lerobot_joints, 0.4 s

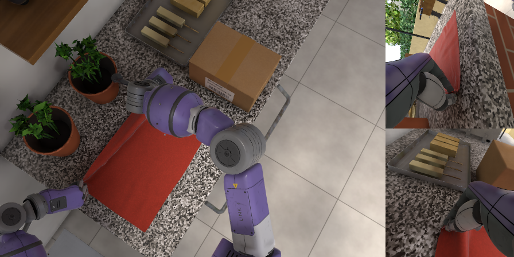R joints -14 136 20 75 92 -65 125, 606 -507 26, 30 4 -95, -15 -99 -8, 0, tips 9 43 125, 17 48 125, 6 45 63, -10 43 56. L joints 120 -3 -72 35 120 -83 -124, 606 -139 27, 30 -50 -81, 85 52 0, 0, tips 16 -40 122, 17 -55 124, 7 -45 63, -10 -43 56. Torso joints 313. Camera 264 -213 1023, 15 -24 -96, -84 -54 0
{"right_j1.pos": -14.4, "right_j2.pos": 135.7, "right_j3.pos": 20.3, "right_j4.pos": 74.7, "right_j5.pos": 91.7, "right_j6.pos": -64.8, "right_j7.pos": 124.8, "right_grip.pos": 0, "right_thumb_x.pos": 9.1, "right_thumb_y.pos": 42.5, "right_thumb_z.pos": 124.7, "right_index_x.pos": 17.4, "right_index_y.pos": 48.5, "right_index_z.pos": 124.8, "right_middle_x.pos": 6.3, "right_middle_y.pos": 44.9, "right_middle_z.pos": 63.0, "right_ring_x.pos": -10.0, "right_ring_y.pos": 43.0, "right_ring_z.pos": 55.6, "left_j1.pos": 120.0, "left_j2.pos": -2.9, "left_j3.pos": -72.0, "left_j4.pos": 35.3, "left_j5.pos": 120.3, "left_j6.pos": -83.2, "left_j7.pos": -124.2, "left_grip.pos": 0, "left_thumb_x.pos": 15.9, "left_thumb_y.pos": -39.9, "left_thumb_z.pos": 122.5, "left_index_x.pos": 16.8, "left_index_y.pos": -54.8, "left_index_z.pos": 123.9, "left_middle_x.pos": 6.5, "left_middle_y.pos": -44.8, "left_middle_z.pos": 63.0, "left_ring_x.pos": -10.3, "left_ring_y.pos": -43.1, "left_ring_z.pos": 55.5, "t1.pos": 313.2}

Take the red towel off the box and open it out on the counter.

{"right_j1.pos": -13.1, "right_j2.pos": 134.6, "right_j3.pos": 18.2, "right_j4.pos": 80.3, "right_j5.pos": 83.1, "right_j6.pos": -58.1, "right_j7.pos": 137.2, "right_grip.pos": 0, "right_thumb_x.pos": 16.7, "right_thumb_y.pos": 59.0, "right_thumb_z.pos": 119.2, "right_index_x.pos": 20.1, "right_index_y.pos": 33.6, "right_index_z.pos": 118.3, "right_middle_x.pos": 6.3, "right_middle_y.pos": 44.5, "right_middle_z.pos": 63.0, "right_ring_x.pos": -9.9, "right_ring_y.pos": 42.4, "right_ring_z.pos": 56.2, "left_j1.pos": 118.4, "left_j2.pos": 2.4, "left_j3.pos": -73.5, "left_j4.pos": 45.1, "left_j5.pos": 120.2, "left_j6.pos": -73.7, "left_j7.pos": -118.2, "left_grip.pos": 0, "left_thumb_x.pos": 16.0, "left_thumb_y.pos": -45.5, "left_thumb_z.pos": 120.5, "left_index_x.pos": 17.7, "left_index_y.pos": -48.7, "left_index_z.pos": 121.7, "left_middle_x.pos": 6.5, "left_middle_y.pos": -44.6, "left_middle_z.pos": 63.1, "left_ring_x.pos": -10.2, "left_ring_y.pos": -43.2, "left_ring_z.pos": 55.4, "t1.pos": 313.8}
